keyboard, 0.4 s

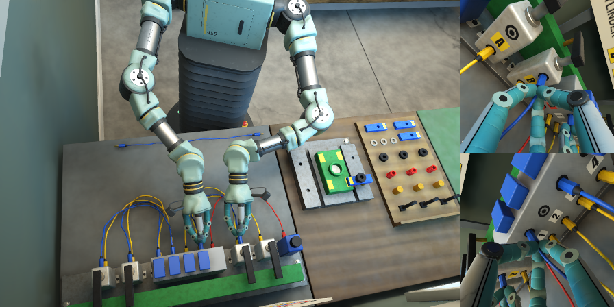R 47 1033 197, 18 53 -83, -12 85 51, 0, tips 0 -7 140, 4 8 149, -5 5 150. L 166 1032 225, 7 43 -90, 3 -90 -43, 0, tips 0 7 144, 7 -4 148, -8 -4 148. Base. Camera 1134, 12 90 43, 99 -13 0

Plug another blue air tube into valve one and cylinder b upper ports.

R> f2 w7 z16 L> a3 f2 w7 thumb 0 5 3 index 7 -4 6 middle -7 -5 7 B 1 0 0.0
